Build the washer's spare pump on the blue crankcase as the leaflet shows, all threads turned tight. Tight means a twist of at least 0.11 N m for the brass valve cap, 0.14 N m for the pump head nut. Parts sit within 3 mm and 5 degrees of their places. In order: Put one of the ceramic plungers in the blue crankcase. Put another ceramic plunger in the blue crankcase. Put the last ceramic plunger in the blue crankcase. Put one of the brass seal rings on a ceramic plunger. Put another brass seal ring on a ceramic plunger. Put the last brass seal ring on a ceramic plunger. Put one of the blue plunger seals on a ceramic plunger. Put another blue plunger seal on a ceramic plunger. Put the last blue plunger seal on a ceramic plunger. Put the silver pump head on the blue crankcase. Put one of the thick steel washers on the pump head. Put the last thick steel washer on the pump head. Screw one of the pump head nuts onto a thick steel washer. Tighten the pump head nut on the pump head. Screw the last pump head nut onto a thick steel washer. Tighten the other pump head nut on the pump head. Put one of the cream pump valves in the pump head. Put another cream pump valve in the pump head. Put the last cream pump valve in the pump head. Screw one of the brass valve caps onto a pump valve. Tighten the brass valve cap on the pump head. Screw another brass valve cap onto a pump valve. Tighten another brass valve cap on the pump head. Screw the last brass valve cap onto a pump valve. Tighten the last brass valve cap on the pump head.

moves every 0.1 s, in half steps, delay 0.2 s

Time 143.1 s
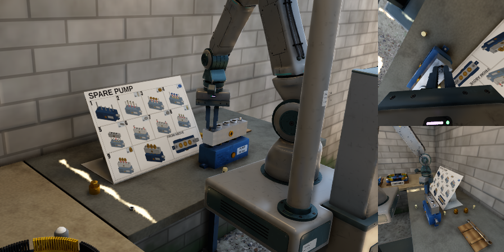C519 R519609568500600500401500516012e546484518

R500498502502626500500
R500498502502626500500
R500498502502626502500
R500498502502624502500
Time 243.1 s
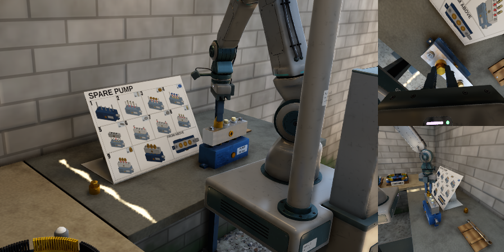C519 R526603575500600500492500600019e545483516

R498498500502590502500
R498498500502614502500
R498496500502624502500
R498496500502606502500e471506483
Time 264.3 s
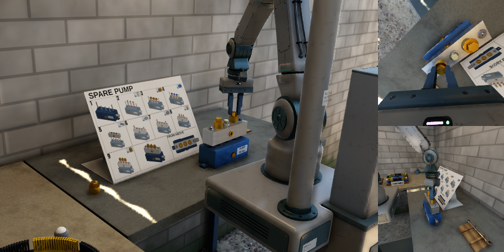C519 R540602590500600500400500493019e560484529

R498502500502626502500
R498502500500626502500
R500502502500622502500
R500502502500596502500
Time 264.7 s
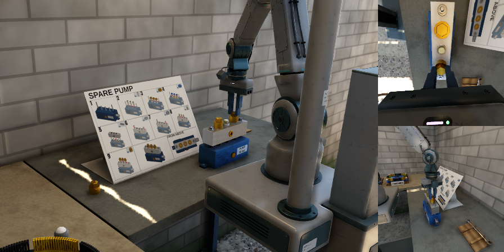C519 R540603590500600500430500571019e557484528

R500502502502566500500
R500502502502548500500
R500502502502542500500
R500502502500542502500
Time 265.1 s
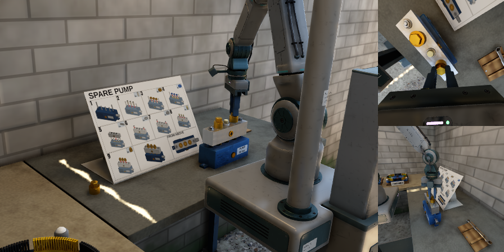C519 R540603590500600500482500598019e554484528

R500502502502548502500
R500502502502574500500
R500502502502604500500
R500502502502622500500e488502499
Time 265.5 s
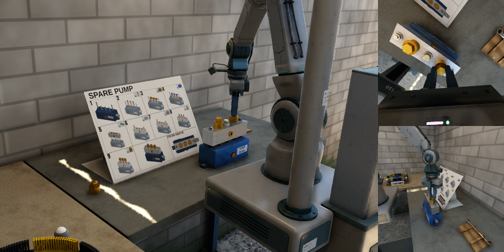C519 R540603590500600500513500599019e553484527

R500502502502624500500
R500502502502614502500
R500502502502598500500
R500502502502562500500
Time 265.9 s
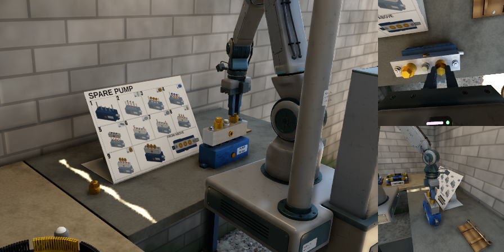C519 R540603590500600500580500559019e551485527

hold
hold
hold
R500500500500500500500
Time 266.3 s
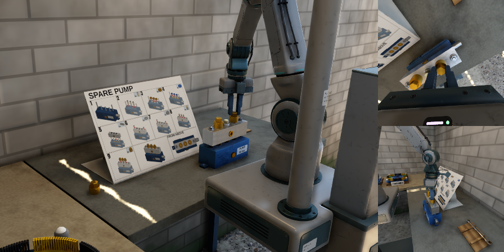C519 R540603590500600500596500527019e549485526

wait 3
R500500500500500500510
R500500500500500500509
hold
hold
R500500500500486500500
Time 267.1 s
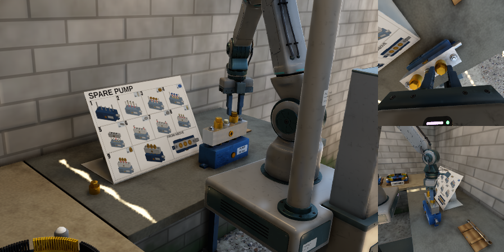C519 R540603590500600500596500527028e549485526

R500500502500450500500
R500502502500414500500
R500500500500390500500
R500500498500378500500
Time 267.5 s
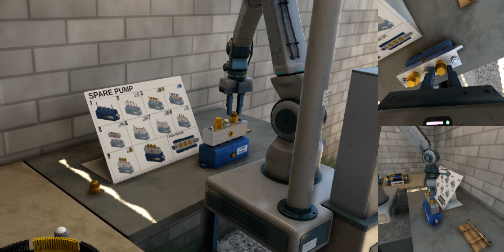C519 R540603590500600500588500547028e549485526

R500500498500374500500
R502500500500374500500
R500500500500376498500
R500500500500376498500
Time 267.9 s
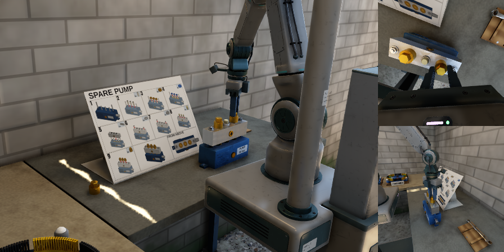C519 R540603590500600500525500597028e553484527

R500500500498374500500
R500500502498374500500
R502500500500374500500
R500500498500374500500
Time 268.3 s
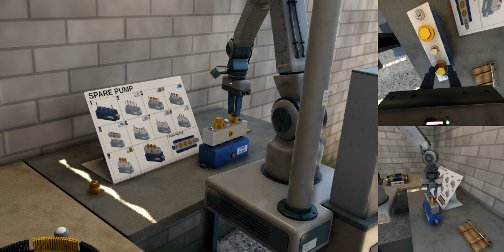C519 R540603590500600500443500582028e556484528

R500498498500374500500
R500500502500374500500
R500500502500376498500
R500500500500376498500
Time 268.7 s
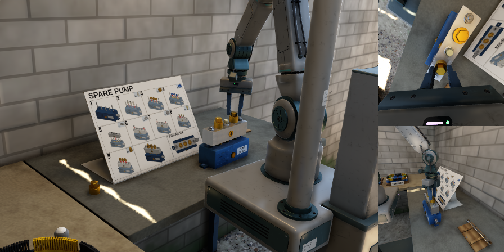C519 R540603590499600500400499510028e559484529

R500500500500374500500
R500500500500374500500
R500500500500374500500
R500500500500374498500
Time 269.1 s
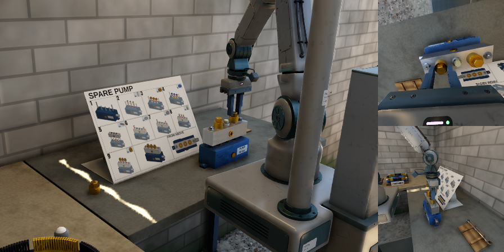C519 R540603590500600501428500431028e562484530

R500500500500374498500
R500500500500376500500
R500500500500376500500
R500500500500374500500
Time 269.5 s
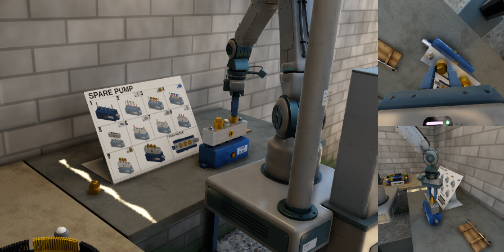C519 R540603590500600501506501400028e564484531

R500500500500374500500
R500500500500374500500
R500500500500374498500
R500500500500380498500
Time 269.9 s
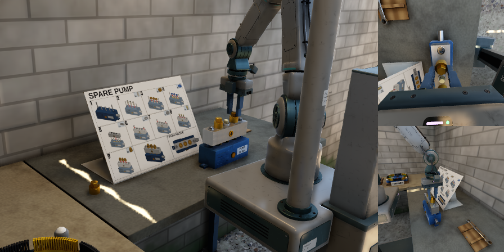C519 R540603590499600500580501439028e567484532

R500500500500392500500
R500500500500414500500
R500500500500452500500
hold
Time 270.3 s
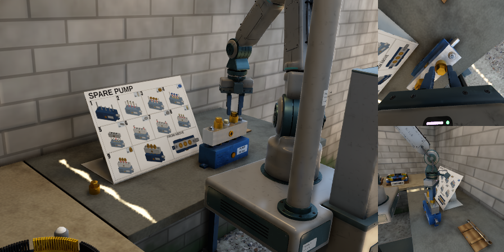C519 R540603590500600500599500514028e571485533

R500500500
hold
R502500500500500500481
R500500500
hold
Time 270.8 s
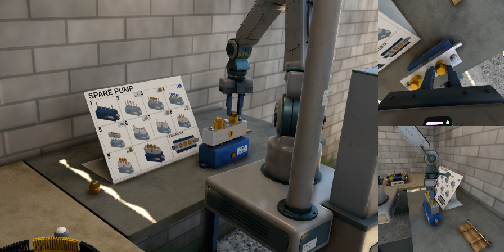C519 R540603590500600500596500527028e571485534

hold
R500500500500502500500
R500500500500532500500
R500500500500570500500
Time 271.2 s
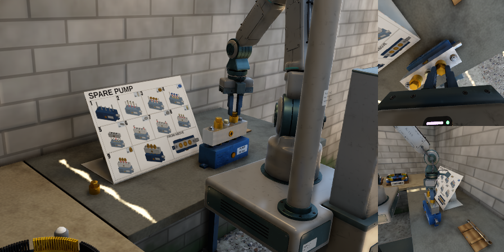C519 R540603590500600500596500527019e572485534

R500500500500602500500
R500500500500618500500
R500500500500624502500
R500500500500626502500
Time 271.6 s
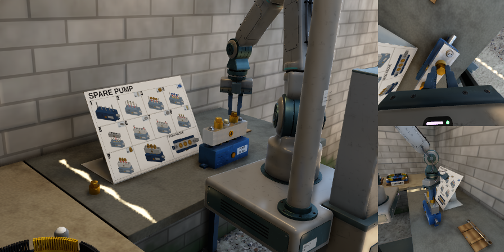C519 R540603590500600500597500477019e570485533

R498500500500626500500
R498500500500626500500
R498500500500626500500
R498500500500624500500
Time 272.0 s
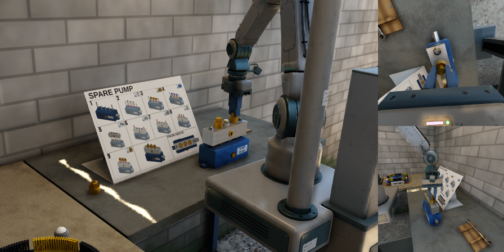C519 R541603590500600500546500411019e566484532

R498500500502624500500
R498500500502626500500
R498500502502626500500
R498500502502626500500
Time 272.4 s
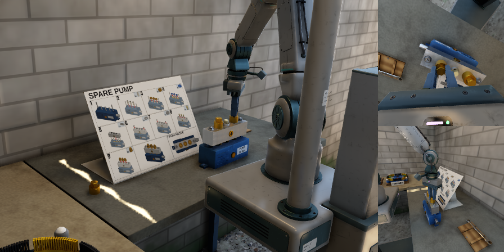C519 R541603590500600500463500407019e563484531

R498500502502626500500
R498500502502626500500
R500500502502626500500
R500500502502624500500
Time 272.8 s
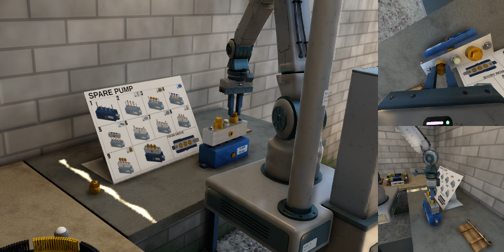C519 R540603590500600500405500469019e560484530

R500500502502624500500e494500496
R500500502502626500500
R500500502502626500500
R500500502502626500500
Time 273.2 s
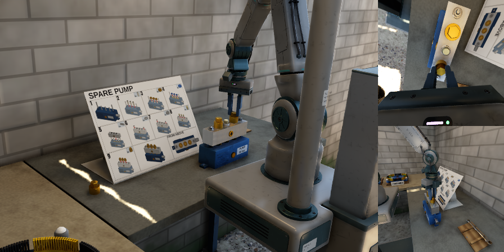C519 R540603590500600500414500551019e557484529

R500500502502626500500
R500500502502624500500
R502498502502600500500
R502498502502568500500
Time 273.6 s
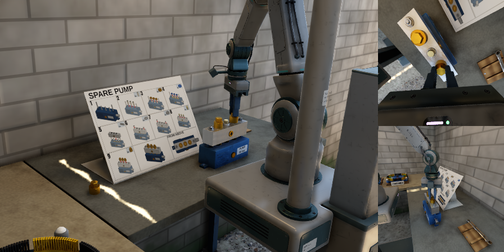C519 R540603590500600500483500599019e555484528

R502498500502548500500
R502498500502542500500
R502498500502542498500
R502498500502544498500
